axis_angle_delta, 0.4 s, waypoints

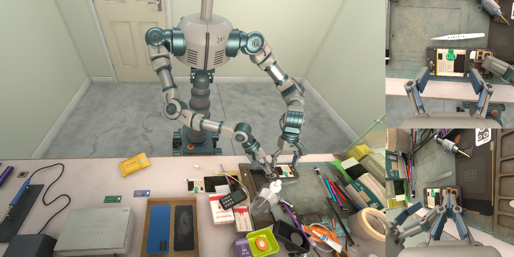R 541 266 27, 39 60 -70, 2 -76 -64, 0. L 516 349 30, 38 4 -92, 3 -100 -4, 84. Base. Camera 940 -99 707, -69 5 -72, 4 100 3

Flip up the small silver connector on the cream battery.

right position: 0.1 -0.1 -0.6; rotation: -0.93 0.33 -0.16 0.6
left position: 0.1 -0.7 -0.9; rotation: -0.93 0.23 -0.30 1.5
base: 0.0 0.0 0.0
